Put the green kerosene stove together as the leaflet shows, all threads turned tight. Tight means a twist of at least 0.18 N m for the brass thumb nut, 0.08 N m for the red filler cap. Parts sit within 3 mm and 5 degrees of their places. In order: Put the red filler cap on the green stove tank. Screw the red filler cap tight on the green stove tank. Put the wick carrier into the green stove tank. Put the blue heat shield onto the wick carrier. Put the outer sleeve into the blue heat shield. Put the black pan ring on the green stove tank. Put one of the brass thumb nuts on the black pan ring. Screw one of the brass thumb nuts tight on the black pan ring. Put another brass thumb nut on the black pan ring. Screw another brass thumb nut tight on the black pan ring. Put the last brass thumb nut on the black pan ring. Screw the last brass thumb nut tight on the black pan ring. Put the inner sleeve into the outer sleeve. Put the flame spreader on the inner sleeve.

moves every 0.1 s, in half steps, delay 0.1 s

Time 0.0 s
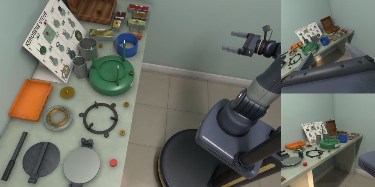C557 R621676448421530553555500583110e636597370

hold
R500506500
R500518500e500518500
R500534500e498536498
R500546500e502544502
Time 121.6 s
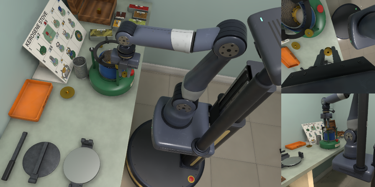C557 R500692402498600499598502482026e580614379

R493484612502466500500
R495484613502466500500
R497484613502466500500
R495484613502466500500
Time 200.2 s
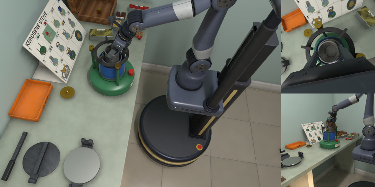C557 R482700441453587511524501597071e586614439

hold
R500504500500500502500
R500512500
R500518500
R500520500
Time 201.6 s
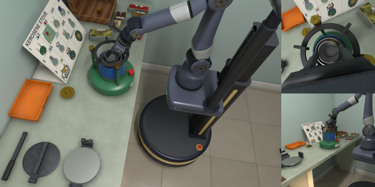C557 R482707441452587511524501597071e583614439

hold
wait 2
R500500502
hold
hold
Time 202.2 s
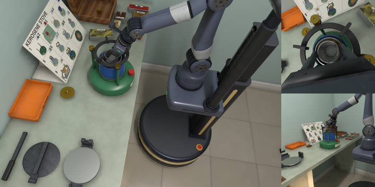C557 R482708441452587511524501597082e583615439

hold
R502486500
R502468500
R498440498
R489420494500500500496
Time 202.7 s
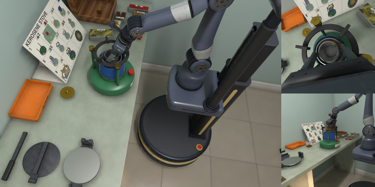C557 R482704441452587511524501597082e584614439

R463424478501502504500
R436448459503504507496
R419488448503504509500
R412518443503504509496
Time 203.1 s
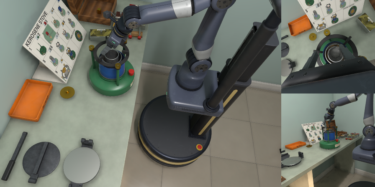C557 R475690436450585513525500597074e583614438

R410534442502504511500
R410540442502504511496
R412540443502504511500
R414542445502504511496
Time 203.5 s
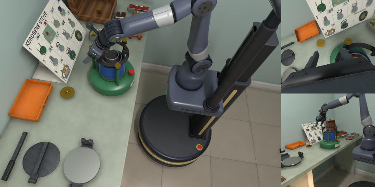C557 R455695424445582516528500596066e564619432

R419552452500504510500
R423568461501504508496
R437580477501502506500
R447592489501500504496
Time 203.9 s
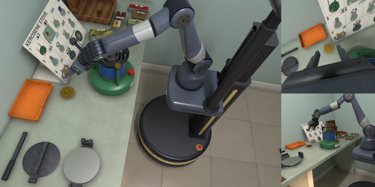C557 R437707413441578519532501595058e546629424

R459600501499500504500
R468604511500500502496
R478602512
R484590510500500502496
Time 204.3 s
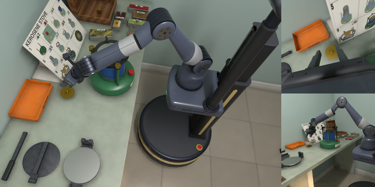C557 R426729412439577520532501595050e531641421

R493564505
R500538502498498500496
R502516502
R502502502500500500496
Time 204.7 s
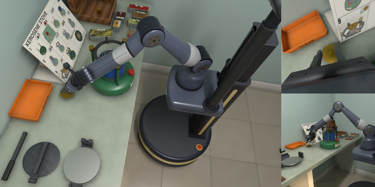C557 R424744412439577519532501595042e524649420

hold
R504498501
hold
R502500502500500502497
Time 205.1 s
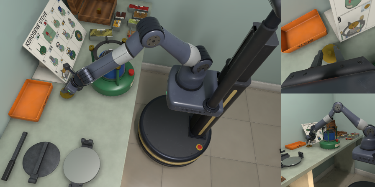C557 R424745413439577519532501595038e524649420

R502510502
R504522503500500500497
R502528502
R502524502500500500497
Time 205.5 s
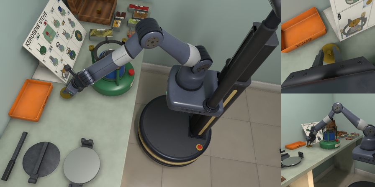C557 R424748413439577519532501595032e523650419

R502514502
R502504500500500500497
R502498500
R502496500500500500497
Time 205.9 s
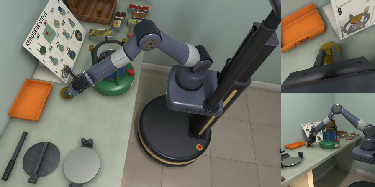C557 R423751413439577520532501595026e522653419

hold
R502496502500500500497
hold
R502498502500500500497
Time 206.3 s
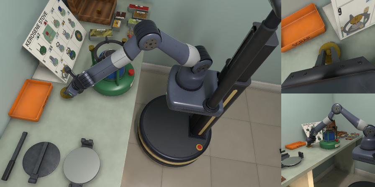C557 R423751413439577520532501595020e522652419

hold
R504498501498500500497
hold
R502498502500500502497
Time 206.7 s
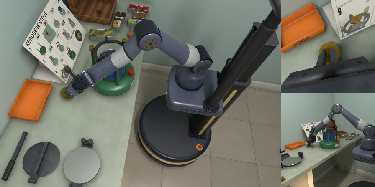C557 R424751413439577519532501595015e522652419

hold
hold
hold
R502484500
R502466500
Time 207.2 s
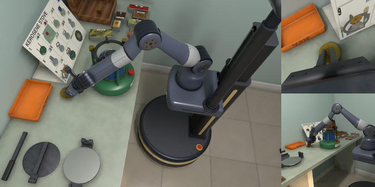C557 R424751413439577519532501595015e522652419

R502436500
R504414501
R504398503
R502390502
